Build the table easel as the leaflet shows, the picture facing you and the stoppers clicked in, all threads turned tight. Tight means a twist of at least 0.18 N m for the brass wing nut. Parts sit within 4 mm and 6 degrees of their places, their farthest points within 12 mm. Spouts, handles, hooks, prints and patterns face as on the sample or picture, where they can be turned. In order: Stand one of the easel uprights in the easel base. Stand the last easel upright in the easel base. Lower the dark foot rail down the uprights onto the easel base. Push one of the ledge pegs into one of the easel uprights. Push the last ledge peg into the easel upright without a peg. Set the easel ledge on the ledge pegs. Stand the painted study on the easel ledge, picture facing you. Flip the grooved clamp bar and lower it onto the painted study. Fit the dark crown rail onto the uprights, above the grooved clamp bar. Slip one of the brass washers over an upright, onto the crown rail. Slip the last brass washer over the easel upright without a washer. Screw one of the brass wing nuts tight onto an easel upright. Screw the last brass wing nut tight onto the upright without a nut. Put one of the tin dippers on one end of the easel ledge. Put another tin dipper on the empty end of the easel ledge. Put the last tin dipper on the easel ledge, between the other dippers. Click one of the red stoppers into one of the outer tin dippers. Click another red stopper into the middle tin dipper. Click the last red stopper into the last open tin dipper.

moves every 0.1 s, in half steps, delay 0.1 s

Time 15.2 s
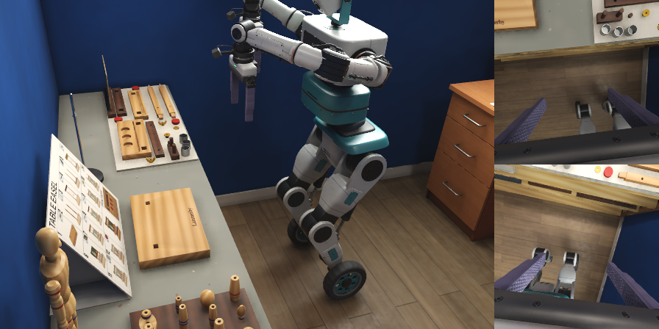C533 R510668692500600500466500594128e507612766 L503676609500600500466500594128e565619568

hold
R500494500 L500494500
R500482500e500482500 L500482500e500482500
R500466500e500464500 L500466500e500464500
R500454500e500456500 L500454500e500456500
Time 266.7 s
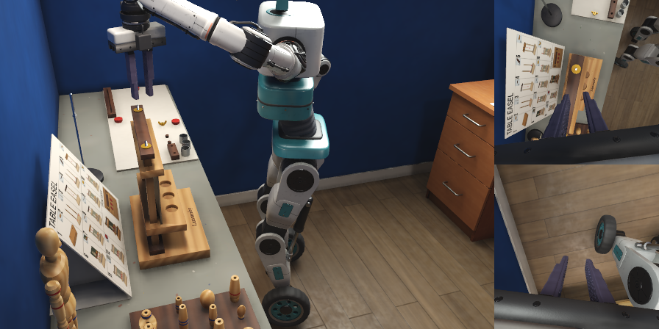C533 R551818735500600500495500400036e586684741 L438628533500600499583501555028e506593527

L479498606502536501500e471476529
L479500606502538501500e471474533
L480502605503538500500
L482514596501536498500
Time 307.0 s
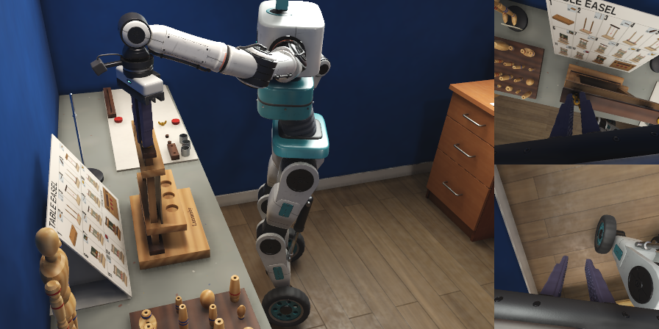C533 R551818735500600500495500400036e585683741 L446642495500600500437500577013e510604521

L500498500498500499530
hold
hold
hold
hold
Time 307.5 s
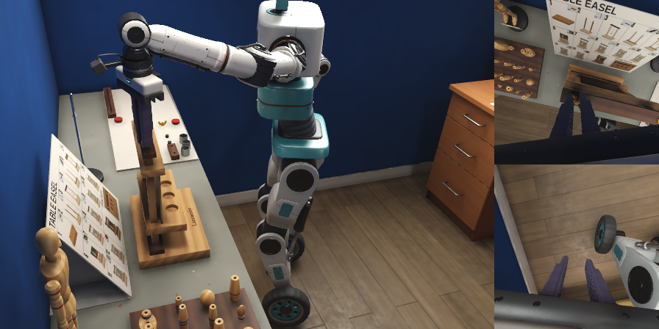C533 R551818735500600500495500400036e585683741 L446642495500600500437500578014e510603521

hold
hold
hold
L500500500500486500500
L500500500500464500500
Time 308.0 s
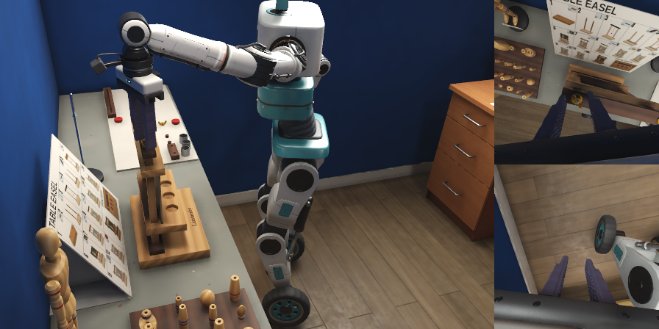C533 R551818735500600500495500400036e585683741 L446642495500600499437501577043e510603521

L500500500500438500500
L500500500500414500500
L500500500500402500500
L500500500500398500500e503496502
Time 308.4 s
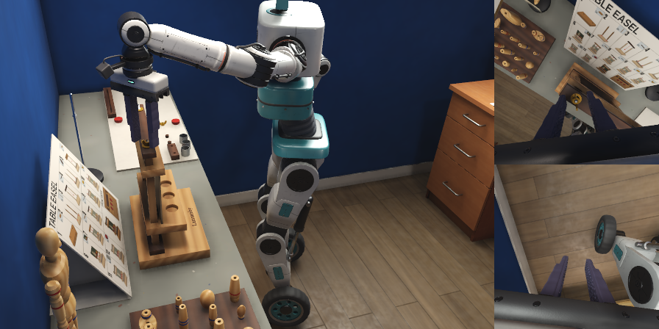C533 R551818735500600500495500400036e585683741 L446642495500600500409501542043e509603521

L500500500499396502500
L500500500499396502500
L500500500502398501500
L501500498502398501500
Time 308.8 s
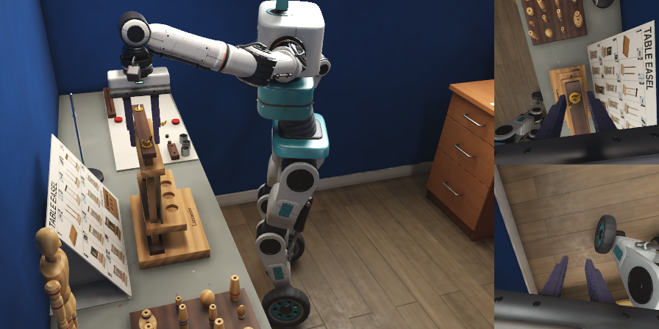C533 R551818735500600500495500400036e586683741 L446642495500600499406500465043e510603521

L500500500500398500500
L500500500500398500500e502494501
L500500500500408500500
L500500500500426500500
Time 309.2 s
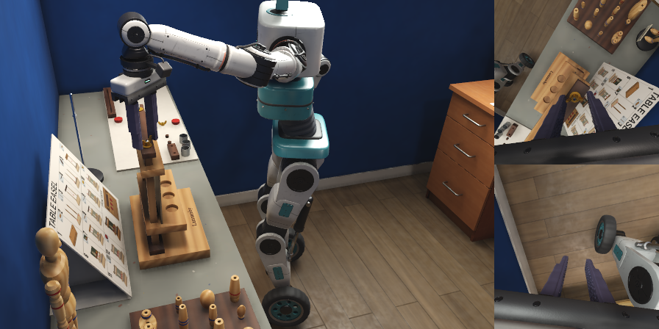C533 R551818735500600500495500400036e586683741 L446642495500600500458500409043e510603521

L500500500500452500500
L500500500500480500500
hold
L500500500500500500500
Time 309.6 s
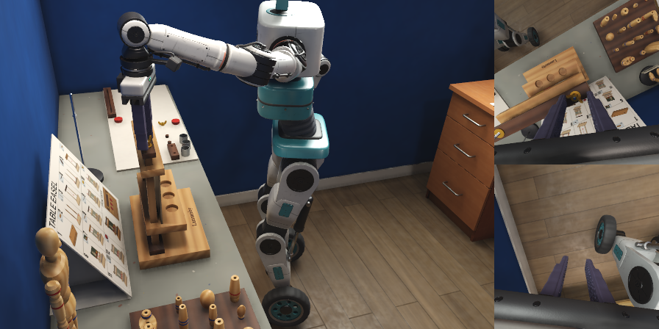C533 R551818735500600500495500400036e586683741 L446642495500600500495500400043e510603521

L500500500500500500495
hold
hold
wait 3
L500500500500500500495
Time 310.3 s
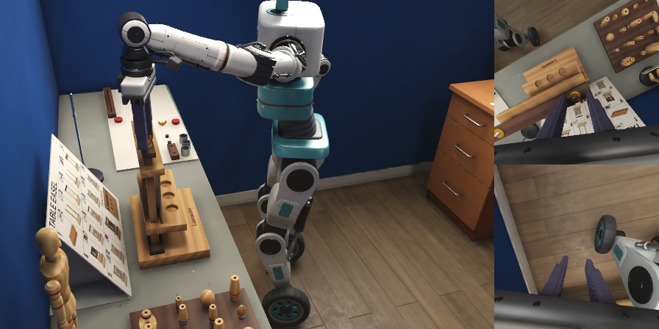C533 R551818735500600500495500400036e586683741 L446642495500600500495500400038e510603521

hold
L500500500500500500495
hold
L500500500500500500495
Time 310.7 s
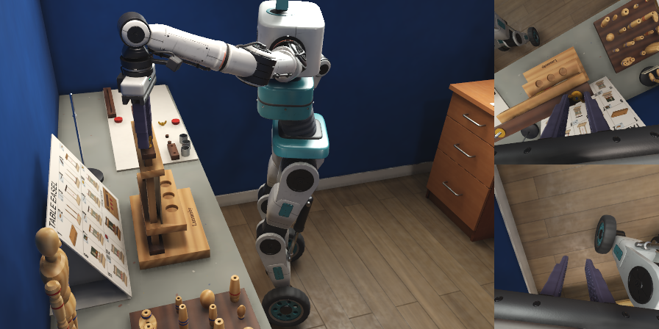C533 R551818735500600500495500400036e586683741 L446642495500600500495500400031e510603521

hold
L500500500500512500495
L500500500500520500500
L500500500500512500495
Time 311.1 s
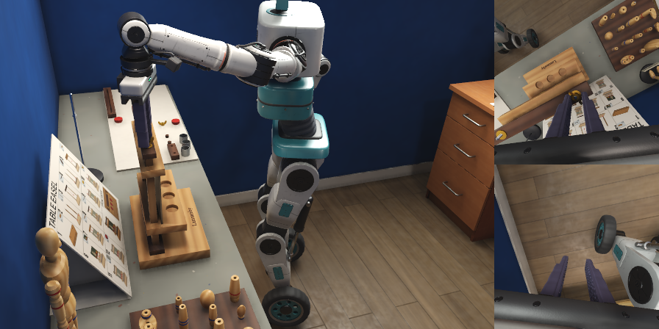C533 R551818735500600500495500400036e586683741 L446642495500600500490500401021e510603521

hold
L500500500500500500495
L500500500500510500500
L500500500500532500496
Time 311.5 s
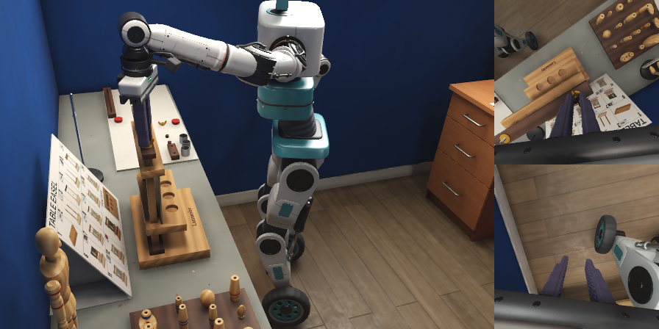C533 R551818735500600500495500400036e586683741 L446642495500600500485500401014e510603521

L500500500500556500500
L500500500500582500496
L500500500500598500500
L500500500500604500500
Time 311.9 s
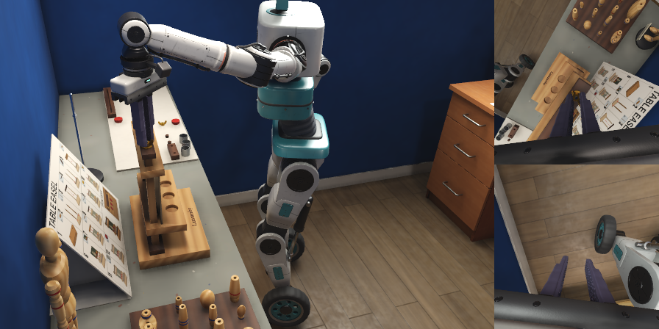C533 R551818735500600500495500400036e586683741 L446642495500600500440500420013e510603521

L500500497500604500500
L500500497502604501500
L500500500500598500500e500494500
L500500500500580500500
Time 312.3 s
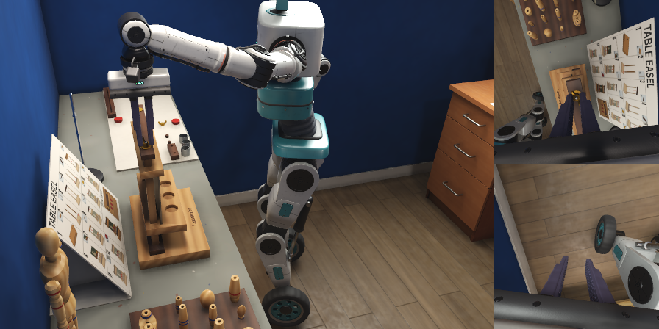C533 R551818735500600500495500400036e586683741 L446642495500600500401500486014e509604521

L500500500500556500500
L497500500500530500505
hold
hold
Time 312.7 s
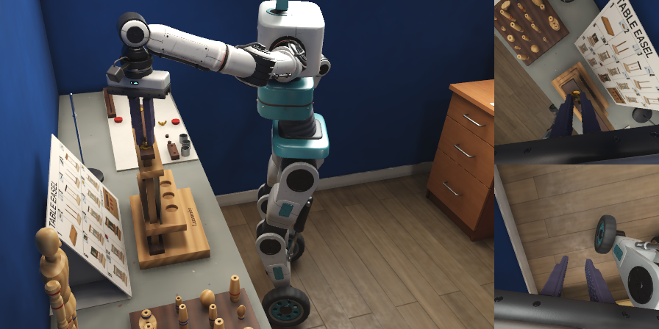C533 R551818735500600500495500400036e586683741 L446642495501600500402501519015e509603522

L500500500
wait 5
L500502500
hold
hold
L500502500500502500521
hold
hold
hold
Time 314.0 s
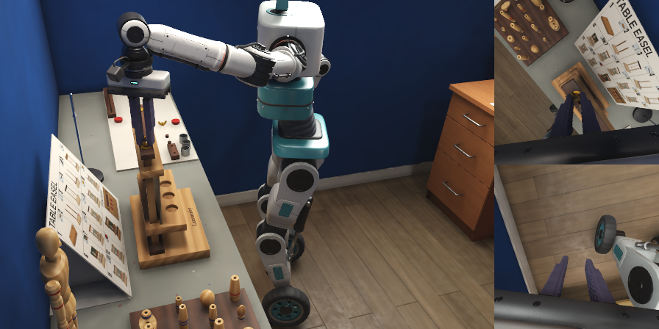C533 R551818735500600500495500400036e586683741 L446642495501600500402501519014e509603522

hold
hold
L500496500
L500490500
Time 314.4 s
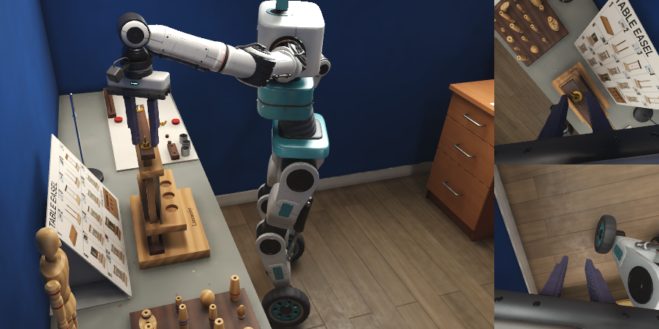C533 R551818735500600500495500400036e586683741 L446642495501600500402501520036e509603521

L500480500
L500464500
L500452500
L500446500e483456527
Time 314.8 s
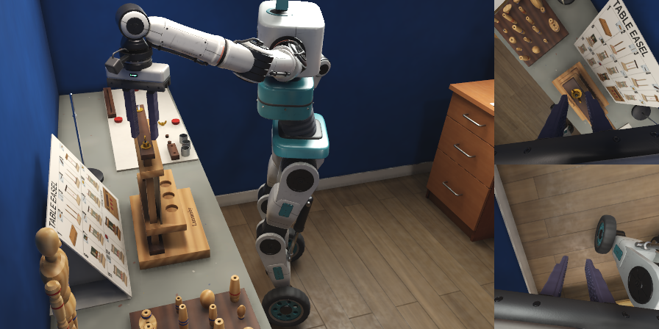C533 R551818735500600500495500400036e586683741 L446636495501600500402501520036e508601523

L500450500500500500492e485452531
L500462500e487464525
L500478500e491480516
L498490499
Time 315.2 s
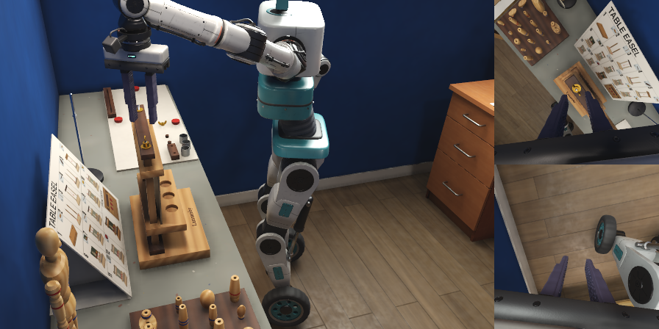C533 R551818735500600500495500400036e586683741 L446627495501600500402501520036e504592529

hold
hold
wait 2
B500500497
B500500484
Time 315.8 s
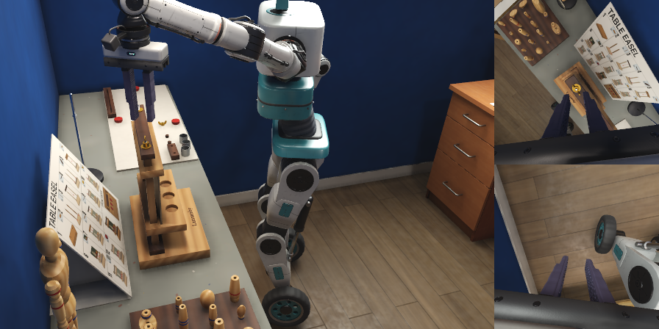C533 R551818735500600500495500400036e585683741 L446626495501600500402501520028e503591530

B500500467
L498500503 B500500454
R502500501 L498500503 B500500450
L499500502 B500500457
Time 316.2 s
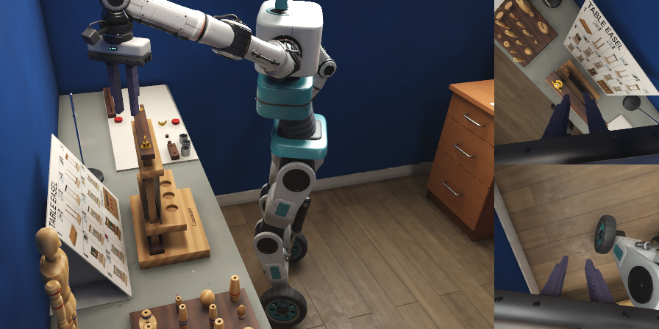C533 R559818735500600500486500401036e593683738 L432626505501600500404501529028e493591535

R500500500 B500500473
L501500498
L504500495
hold
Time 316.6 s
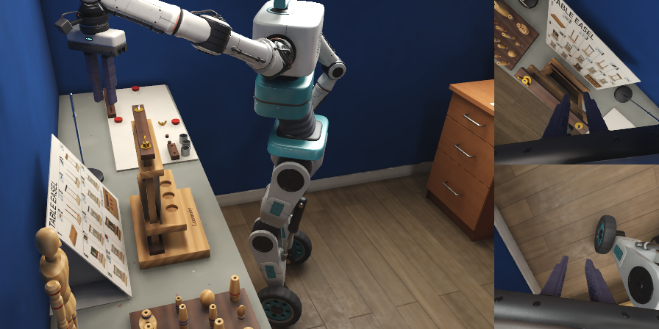C533 R566818734500600500477500403036e601683734 L419626517501600500407501537028e482591541

hold
hold
hold
hold
L500504510500496500500
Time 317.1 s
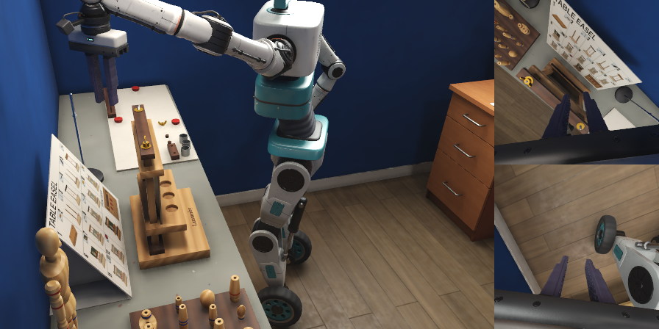C533 R566818734500600500478500403036e601683734 L420626516501600500407501537028e483591540

L501506526500492500500
L502512548500486500500
L502518568500480500500
L502524586500474500500
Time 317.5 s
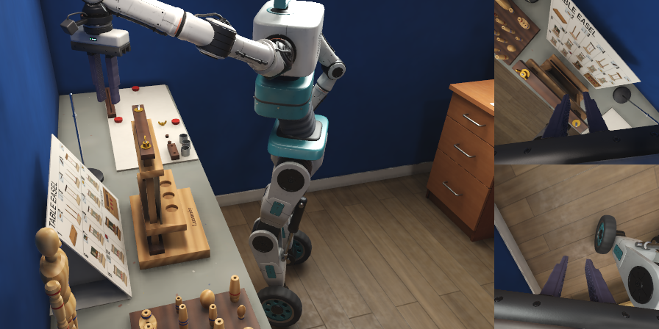C533 R566818734500600500478500403036e601683734 L420628521501600500405501531028e486592537

L503526597502472501500
L504528602502470501500e509506492
L504528602503468500500e500498500
L501528603503470500500e492494507
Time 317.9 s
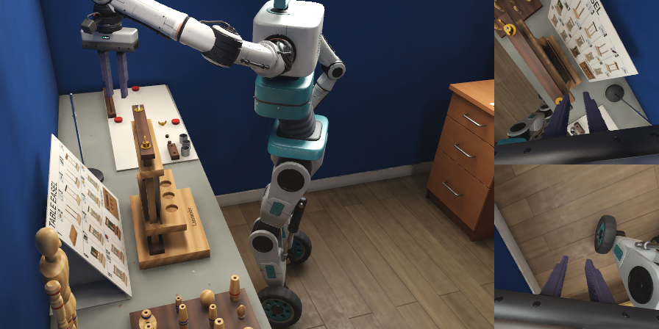C533 R566818734500600500478500403036e601683734 L421633542500600499401500511028e489595533

L501528603503470500500
L502528601501468498500
L502528601500468500500
L501528603502470501500
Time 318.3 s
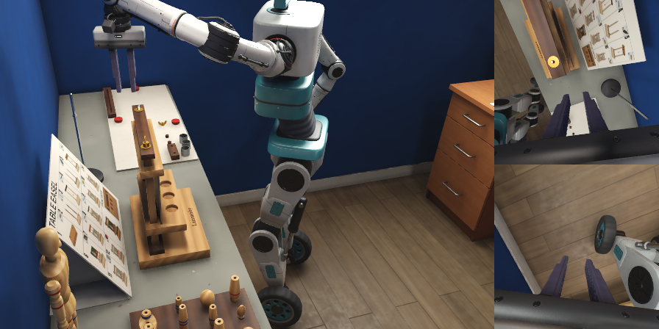C533 R566818734500600500478500403036e601683734 L421639564501600499401501487028e487593536

L503528604503470500500
L502528601503468500500
L502528601502468501500
L501530603502470501500
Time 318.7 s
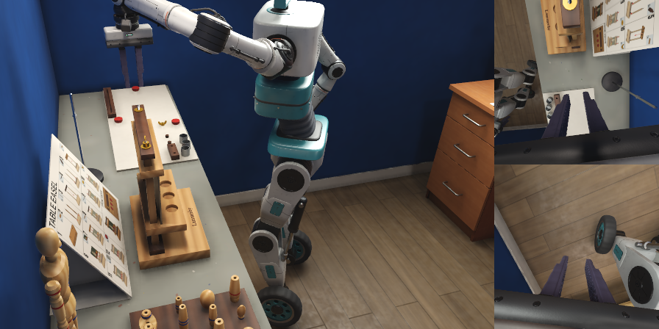C533 R566818734500600500478500403036e601683734 L422646587501600499407501464028e481590543

L501530603502470501500
L502528601502470501500
L504528600502468501500
L504530600503468500500
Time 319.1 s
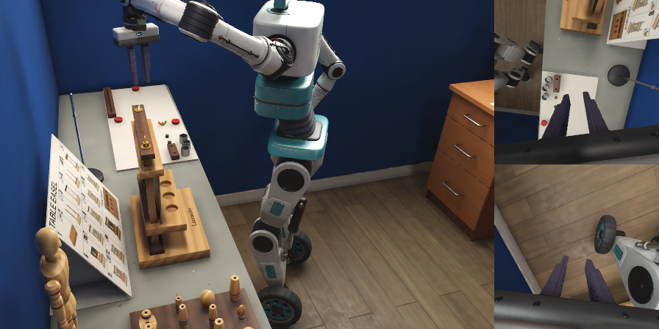C533 R566818734500600500478500403036e601683734 L422652610500600499418500443028e473586555

L503534597503470500500
L501544590500470500500e472494571
L501556583500470500500e473500570
L501568576502468501500e474510563
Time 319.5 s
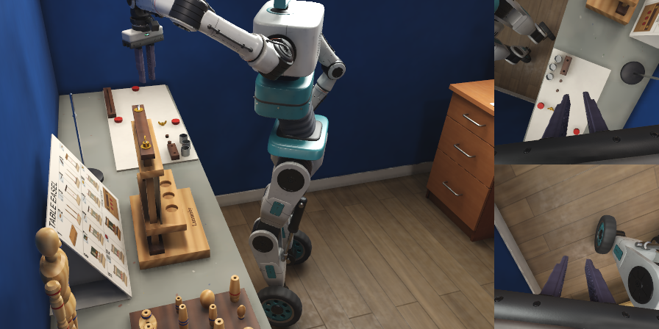C533 R566818734500600500478500403036e601683734 L423660631501600499433500425028e465584570

L502576568502468501500e473518560
L501580566502470501500e475522561
L501580566502470501500e472538559
L501580566502470501500e471550556
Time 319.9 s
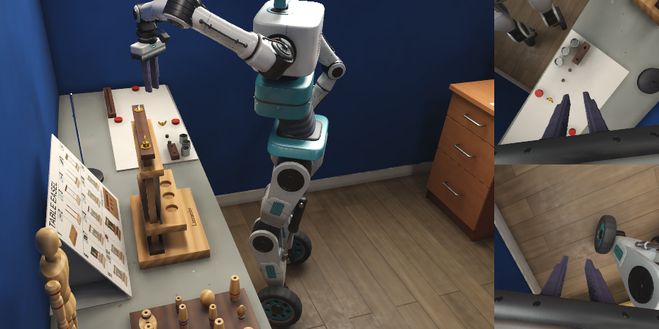C533 R566818734500600500478500403036e601683734 L423677647501600500453500412028e459588585

L501580566502470501500e477548562
L503580567500470503500e483544570
L503580567500470503500e488548573
L501580566502470501500e491556573
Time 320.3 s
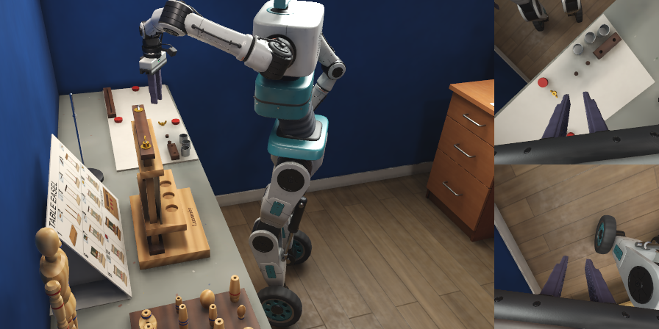C533 R566818734500600500478500403036e601683734 L424695662500600499475500403028e454598600

L501578566502470501500e492570561
L502572558502472501500
L500562550500476500500
L499542534500484500500
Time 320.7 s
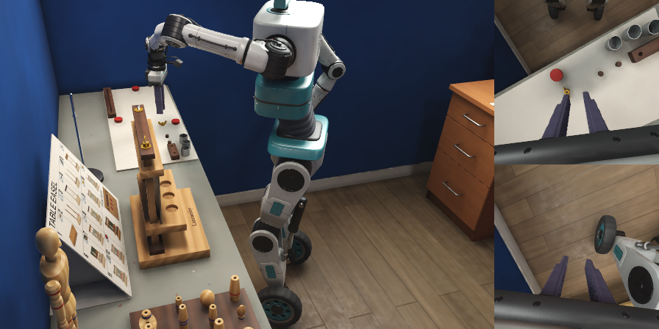C533 R566818734500600500478500403036e601683734 L424712676501600500498500400028e452613614

L502524521502490501500
L500510510
hold
hold
